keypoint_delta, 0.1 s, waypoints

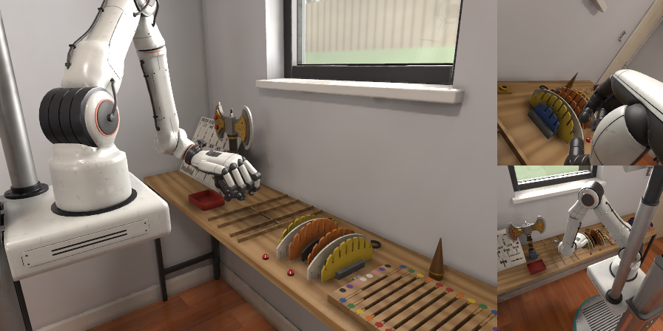R -24 411 1016, 42 90 -11, 80 -43 -43, 13, tips 25 42 155, 25 92 157, 9 62 105, -14 57 94, -30 56 85. Base. Camera 555, -1 29 96, 100 4 0

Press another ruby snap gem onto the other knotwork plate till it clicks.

R512511482485505507491505498t500500499i500499500m500500499r500501499l500500500 B499501500
